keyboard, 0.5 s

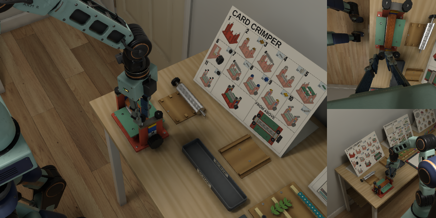R -59 939 723, 2 100 0, 61 -1 79, 24. Base. Camera 1104, 0 78 62, 100 -1 0

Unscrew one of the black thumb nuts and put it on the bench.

> d16 r2 s32 e29 x24
